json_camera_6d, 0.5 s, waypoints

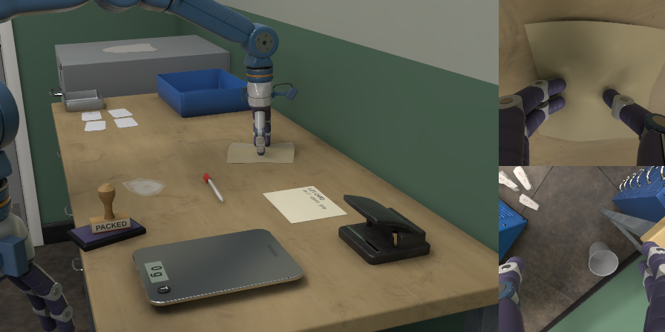R -232 183 611, 3 94 33, 45 -31 84, 126, tips 0 -75 146, 12 74 147, -12 74 147. L 28 -51 1481, 3 94 33, -6 33 -94, 41, tips 0 32 146, 12 -26 146, -12 -27 146. Camera 460, -3 -94 -33
{"right": {"position": [-0.232, 0.183, 0.611], "rotation": [-0.895, -0.127, 0.428, 0.445, -0.309, 0.840], "gripper": 0.126, "thumb": [0.000, -0.075, 0.146], "index": [0.012, 0.074, 0.147], "middle": [-0.012, 0.074, 0.147]}, "left": {"position": [0.028, -0.051, 1.481], "rotation": [0.998, -0.008, -0.067, -0.061, 0.334, -0.941], "gripper": 0.041, "thumb": [0.000, 0.032, 0.146], "index": [0.012, -0.026, 0.146], "middle": [-0.012, -0.027, 0.146]}}

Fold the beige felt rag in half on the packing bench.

{"right": {"position": [-0.230, 0.183, 0.612], "rotation": [-0.895, -0.126, 0.428, 0.445, -0.308, 0.841], "gripper": 0.126, "thumb": [0.000, -0.075, 0.146], "index": [0.012, 0.074, 0.147], "middle": [-0.012, 0.074, 0.147]}, "left": {"position": [0.028, -0.044, 1.484], "rotation": [0.998, 0.002, -0.069, -0.066, 0.339, -0.939], "gripper": 0.004, "thumb": [0.000, 0.009, 0.140], "index": [0.012, -0.010, 0.143], "middle": [-0.012, -0.010, 0.142]}}
